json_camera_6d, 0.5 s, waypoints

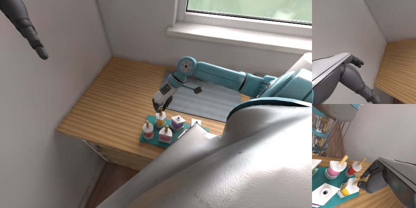R 23 26 616, -4 61 79, -88 35 -32, 0, tips 15 36 124, 16 58 125, 6 45 63. L -266 -138 299, 0 59 81, 64 62 -45, 96, tips 15 12 123, 21 -106 124, 4 -106 125. Base. Head -40 54. Camera 660, 0 -59 -81
{"right": {"position": [0.023, 0.026, 0.616], "rotation": [0.475, 0.711, -0.519, -0.879, 0.354, -0.320], "gripper": 0.000, "thumb": [0.015, 0.036, 0.124], "index": [0.016, 0.058, 0.125], "middle": [0.006, 0.045, 0.063]}, "left": {"position": [-0.266, -0.138, 0.299], "rotation": [0.767, -0.518, 0.378, 0.641, 0.620, -0.452], "gripper": 0.096, "thumb": [0.015, 0.012, 0.123], "index": [0.021, -0.106, 0.124], "middle": [0.004, -0.106, 0.125]}, "base": [0.000, 0.000, 0.000], "head": [-0.696, 0.941]}

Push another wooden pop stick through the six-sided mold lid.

{"right": {"position": [0.023, 0.027, 0.617], "rotation": [0.475, 0.711, -0.519, -0.879, 0.354, -0.319], "gripper": 0.005, "thumb": [0.015, 0.033, 0.124], "index": [0.015, 0.062, 0.125], "middle": [0.006, 0.044, 0.065]}, "left": {"position": [-0.266, -0.138, 0.300], "rotation": [0.767, -0.518, 0.377, 0.641, 0.620, -0.453], "gripper": 0.096, "thumb": [0.015, 0.012, 0.123], "index": [0.021, -0.106, 0.124], "middle": [0.004, -0.106, 0.125]}, "base": [0.000, 0.000, 0.000], "head": [-0.694, 0.939]}
